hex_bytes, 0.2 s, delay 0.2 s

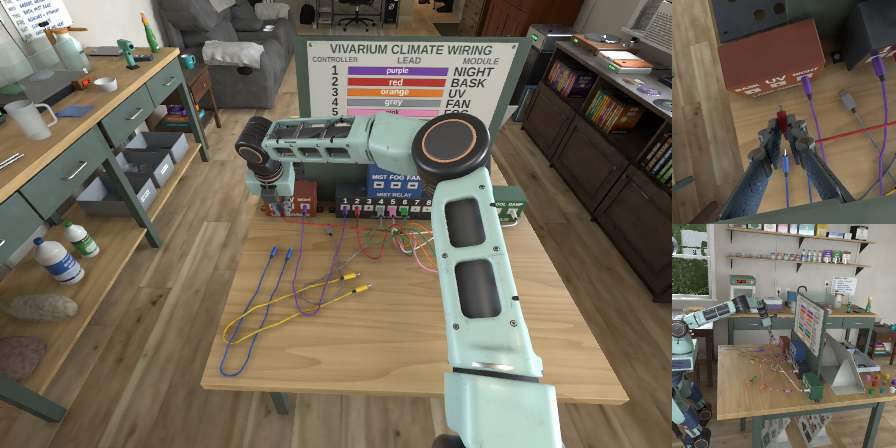R -142 568 639, 1 93 37, 100 0 -3, 12. Base. Camera 669, 0 70 72, 100 0 0

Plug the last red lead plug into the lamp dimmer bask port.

80E7CA812800800800FFF800800800
